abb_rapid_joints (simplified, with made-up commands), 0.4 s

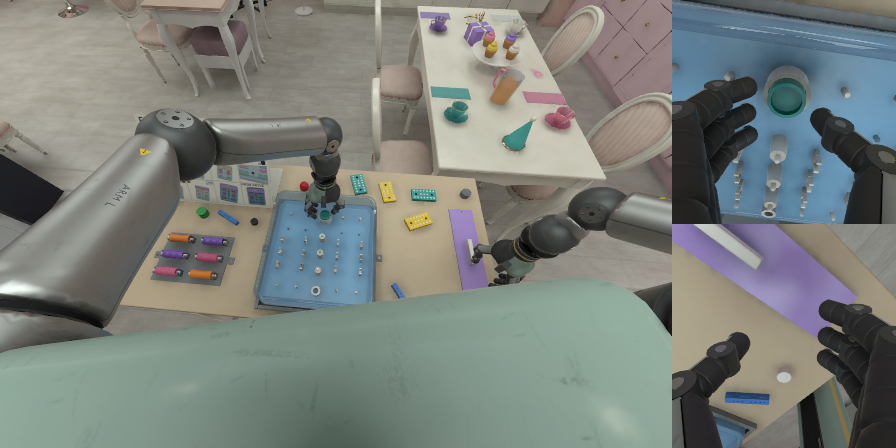R joints 87 96 -123 123 -58 -18 -98, 270 -457 118, 0 1 -100, -87 -50 0, 56, tips 0 -38 145, 23 36 147, 0 36 147, -23 36 147. L joints 80 -3 -114 63 -68 0 -121, 536 -24 91, 0 5 -100, -16 -98 -5, 44, tips 0 31 145, 23 -30 146, 0 -31 147, -23 -30 146. Torso joints 856. Base. Camera 118 -12 784, 46 -6 -88, -12 -99 0
T_ROB_R: MoveAbsJ [87.3,95.9,-123.2,123.3,-58.4,-18.3,-98.0], v10, fine, tool0;
T_ROB_R: g_MoveTo 55.7;
T_ROB_R: Set_thumb [0.0,-37.7,144.8];
T_ROB_R: Set_index [23.0,35.7,147.0];
T_ROB_R: Set_middle [0.0,35.7,147.0];
T_ROB_R: Set_ring [-23.0,35.7,147.0];
T_ROB_L: MoveAbsJ [80.2,-3.1,-113.5,63.3,-67.7,-0.2,-120.7], v10, fine, tool0;
T_ROB_L: g_MoveTo 44.3;
T_ROB_L: Set_thumb [0.0,31.3,144.6];
T_ROB_L: Set_index [23.0,-29.5,146.5];
T_ROB_L: Set_middle [0.0,-30.7,146.7];
T_ROB_L: Set_ring [-23.0,-29.5,146.5];
Set_torso [856.5];
Set_base [0.0,0.0,0.0];

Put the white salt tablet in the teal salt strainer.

T_ROB_R: MoveAbsJ [87.5,96.1,-123.0,123.4,-58.8,-18.2,-98.0], v10, fine, tool0;
T_ROB_R: g_MoveTo 55.9;
T_ROB_R: Set_thumb [0.0,-37.6,144.9];
T_ROB_R: Set_index [23.0,36.0,147.0];
T_ROB_R: Set_middle [0.0,36.0,147.0];
T_ROB_R: Set_ring [-23.0,36.0,147.0];
T_ROB_L: MoveAbsJ [80.8,9.0,-105.5,78.0,-73.2,-5.0,-87.6], v150, fine, tool0;
T_ROB_L: g_MoveTo 33.3;
T_ROB_L: Set_thumb [0.0,23.6,144.1];
T_ROB_L: Set_index [23.0,-23.5,146.0];
T_ROB_L: Set_middle [0.0,-25.1,145.7];
T_ROB_L: Set_ring [-23.0,-23.5,146.0];
Set_torso [854.7];
